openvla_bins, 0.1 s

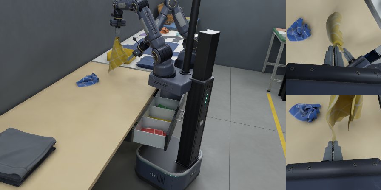R -111 -282 2152, -72 56 41, 19 -40 89, 2. L -197 -461 2123, -8 90 42, 89 -12 43, 3. Base. Camera 1633, 8 -90 -42

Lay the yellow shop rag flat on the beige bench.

130 127 125 127 131 124 1 128 129 127 129 117 123 11 128 128 128
